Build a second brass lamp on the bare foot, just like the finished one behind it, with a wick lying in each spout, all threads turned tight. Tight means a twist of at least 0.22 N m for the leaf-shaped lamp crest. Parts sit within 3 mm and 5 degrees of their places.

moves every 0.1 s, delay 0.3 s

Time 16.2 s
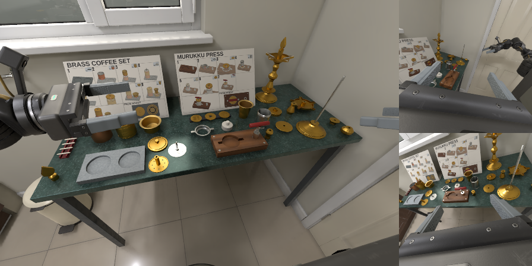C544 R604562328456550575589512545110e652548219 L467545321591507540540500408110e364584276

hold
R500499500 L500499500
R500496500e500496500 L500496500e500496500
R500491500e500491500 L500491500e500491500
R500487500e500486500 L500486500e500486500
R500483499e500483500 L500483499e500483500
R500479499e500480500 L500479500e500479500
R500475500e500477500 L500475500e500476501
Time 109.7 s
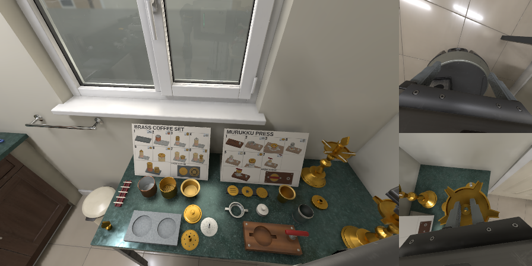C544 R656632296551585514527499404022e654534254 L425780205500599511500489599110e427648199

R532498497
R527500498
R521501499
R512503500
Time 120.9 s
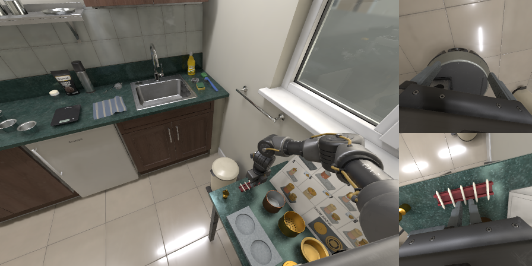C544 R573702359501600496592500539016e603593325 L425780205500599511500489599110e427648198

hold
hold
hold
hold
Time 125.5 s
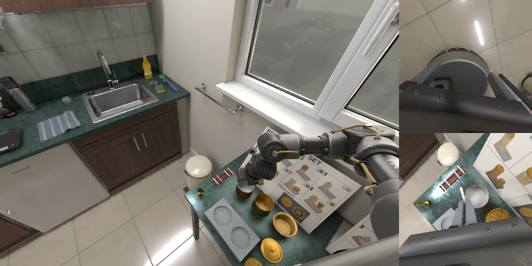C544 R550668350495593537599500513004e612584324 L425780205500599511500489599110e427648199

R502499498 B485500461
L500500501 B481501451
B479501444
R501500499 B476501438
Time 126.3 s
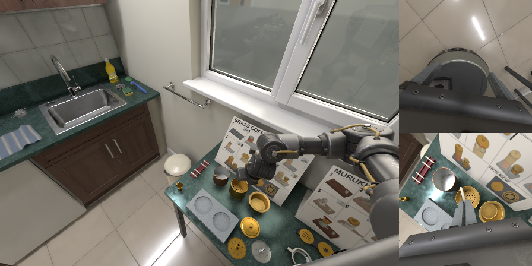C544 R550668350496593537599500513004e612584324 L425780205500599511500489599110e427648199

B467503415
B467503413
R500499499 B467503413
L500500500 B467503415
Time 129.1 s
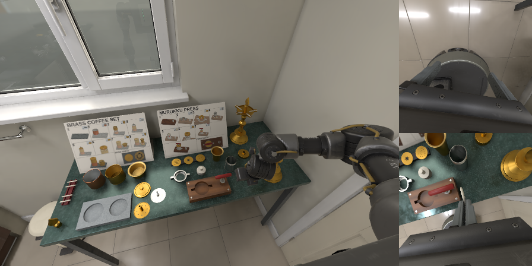C544 R550668350496593537599500513004e612584325 L425780205500599511500489599110e427648199

R517469544504510501500
R521466547503511500500
R526465547502511500500
R532467543501511500500
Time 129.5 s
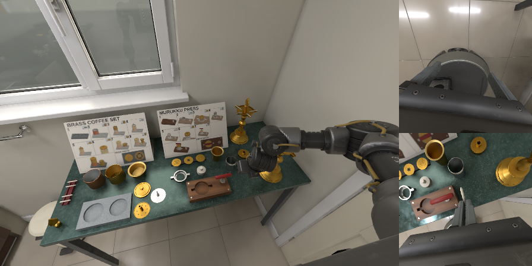C544 R553662358498592540600499507004e613580325 L425780205500599511500489599110e427648199

R538470540499511500500
R544473536497511500500
R548477532496511501500
R552483526495511501500e510483495
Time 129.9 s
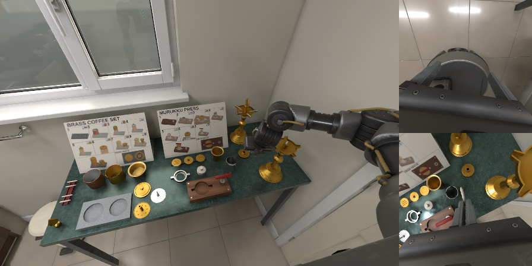C544 R564648377504591542600500491004e616571325 L426780205500599511500489599110e427648199

R554488518493510501500e508480496
R551492507492509502500e509482495
R545495497492508503500e509486494
R536498490493507502500e510489493
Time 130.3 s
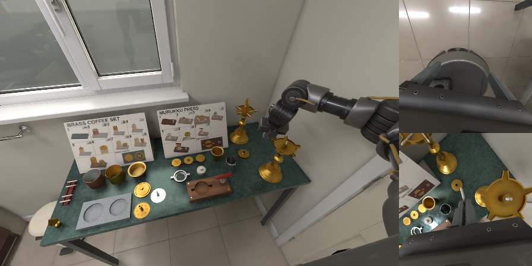C544 R583639390508593536597500476000e619564324 L425780205500599511500489599110e427648199

R527499488495506502500e508492493
R517500490496504501500e506497495 Le500500501
R510500494
hold
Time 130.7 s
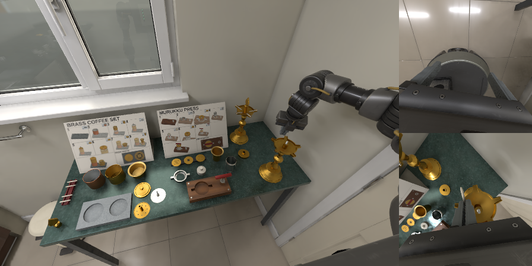C544 R601637390509597524594501465004e623558322 L425780205500599511500489599110e427648199

R501499499
hold
hold
hold
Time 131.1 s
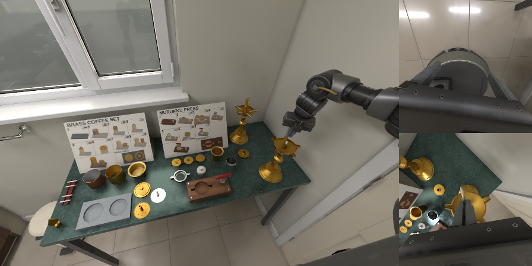C544 R607637388508598520592500461004e625557320 L425780205500599511500489599110e427648199

hold
hold
R500500501
hold
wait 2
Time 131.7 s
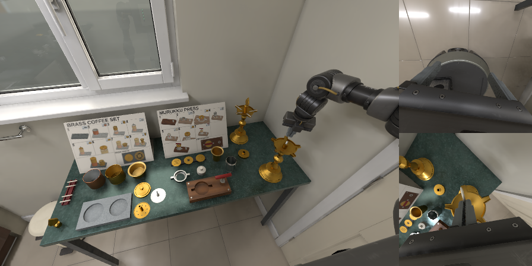C544 R607637388508598520592500462004e625557320 L425780205500599511500489599110e427648199

R501510501499501500500
R501521502
R501525502
R500521502
R501514500
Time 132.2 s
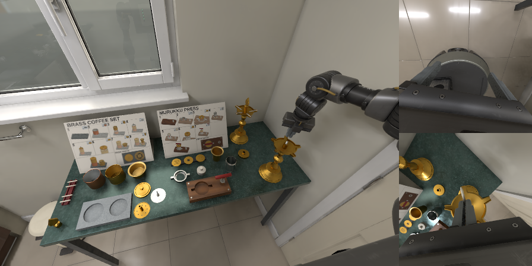C544 R607641388508598519592500461004e624559321 L425780205500599511500489599110e427648200

R500508499
R500504499
hold
hold
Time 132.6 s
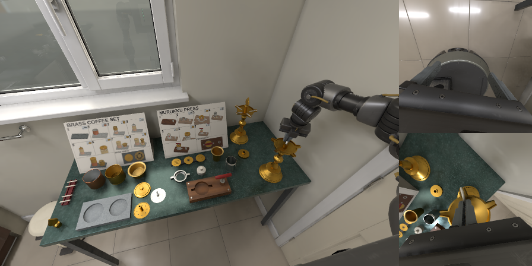C544 R607647388509598519592500461004e623562321 L425780205500599511500489599110e427648199

hold
hold
R500501500500501501500
R500503500
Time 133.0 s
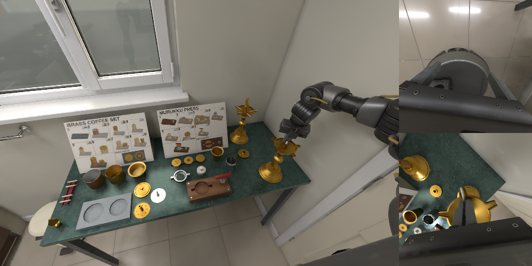C544 R607648388509598519592500461004e623562321 L425780205500599511500489599110e427648199

R500504500
R500504500
hold
hold
hold
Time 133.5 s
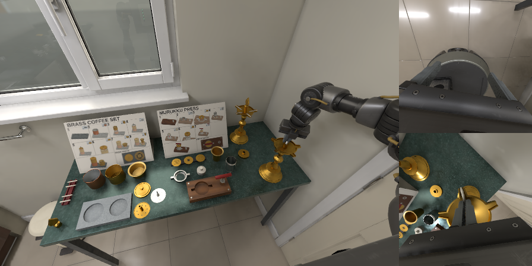C544 R607649389508598519592501460004e623563322 L425780205500599511500489599110e427648199

hold
R500500500500500500510
R500500500500500500509
hold
hold
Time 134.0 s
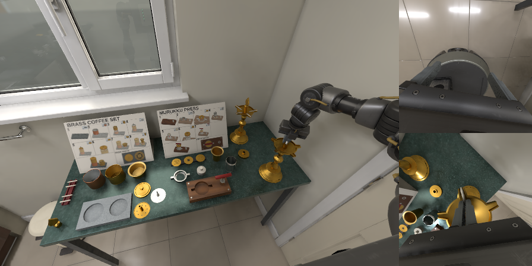C544 R607649389508598519592501460004e623563322 L425780205500599511500489599110e427648199

R499498500
R499490500
R500479500
R500465501502498499500
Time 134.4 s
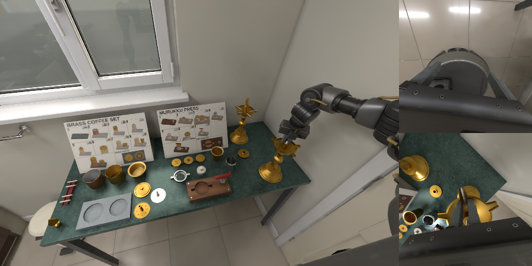C544 R607649389508598519592501460013e623563322 L425780205500599511500489599110e427648199

R498456499503496499500
R489457492506491498500
R478465482508485497500e520479480
R465480471507482498500e518485482
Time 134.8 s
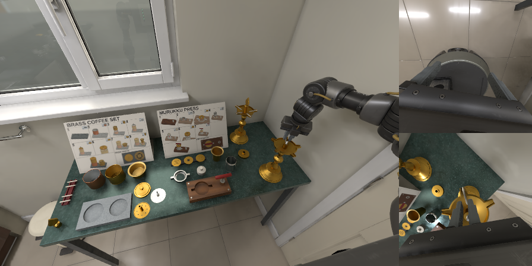C544 R607642389508598520592501461013e624560320 L425780205500599511500489599110e427648199

R457493463504482499500e511492488
R452502458500482500500e503493496
R454509459496481500500e498495502
R464525467491481500500e490504510
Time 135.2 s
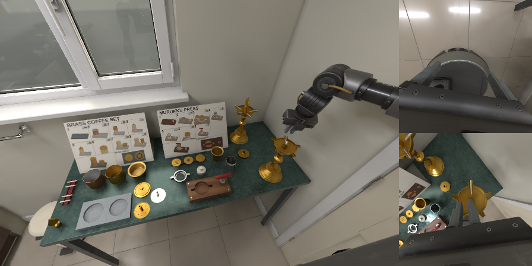C544 R599627382507595531598501478013e631552314 L425780205500599511500489599110e427648200

R477543476486481499500e486514515
R489555486484481498500e481520519
R496557493484483497500e478521520
R500552496486486497500
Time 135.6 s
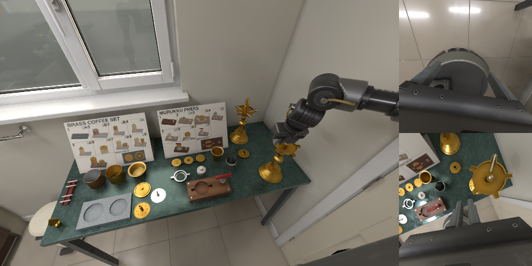C544 R582631367500596529600499504013e631551315 L426780205500599511500489599110e427648200

R500542496489488498500
R500532497492491498500
R500523498494494498500
R500515499496496499500
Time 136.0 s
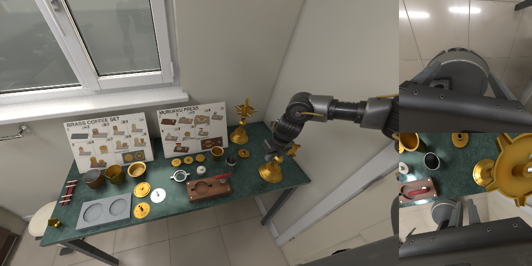C544 R579653363499600507596499527013e622559322 L425780205500599511500489599110e427647198

R500509499498497500500
R501504499
hold
hold
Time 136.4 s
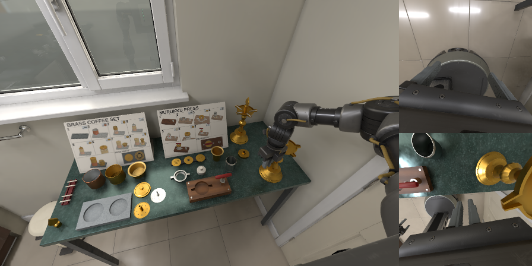C544 R579663362501600497593500537013e616565327 L425780205500599511500489599110e427647198

hold
hold
B500500502
B502500507
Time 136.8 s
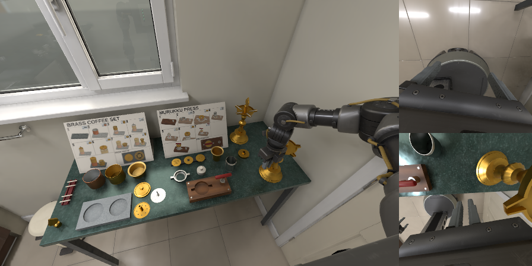C544 R579664362501600497592501538013e616565327 L425780205500599511500489599110e427647198

B504500514
B506500522
R498501502 B508500530
B510500538
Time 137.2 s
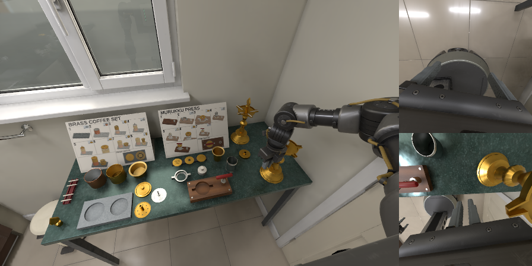C544 R579664362501600497592501538013e616565326 L425780205500599511500489599110e426648199

B512500545
R499499500 L500500499 B514501551
B515501557
B517501563
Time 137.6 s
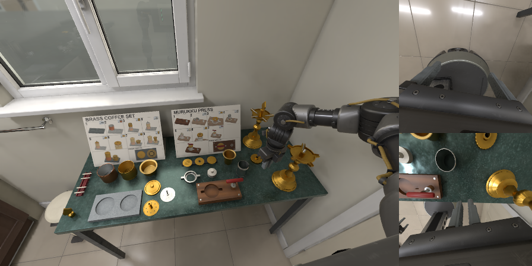C544 R579664362501600497592501538013e617565324 L425780205500599511500489599110e426647199

R499500500 B518501567
B519501572
B520502577
R499500500 B522502581
